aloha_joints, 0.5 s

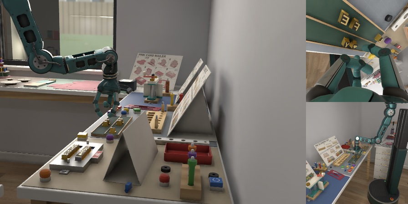R joints -1 12 92 14 -97 116, 433 -26 64, -17 -39 -90, -34 -84 43, 33, tips 0 30 107, 21 12 153, -18 10 153. Torso joints 831. Base. Camera 282 -1251 372, 27 94 -20, 96 -27 4
[-0.016, 0.205, 1.601, 0.238, -1.701, 2.022, 0.22, 0.000, 0.030, 0.107, 0.021, 0.012, 0.153, -0.018, 0.010, 0.153, 0.831, 0.000, 0.000, 0.000]

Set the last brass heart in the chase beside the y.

[-0.025, 0.207, 1.558, 0.241, -1.654, 2.021, 0.23, 0.000, 0.030, 0.106, 0.021, 0.012, 0.153, -0.018, 0.011, 0.153, 0.831, 0.000, 0.000, 0.000]
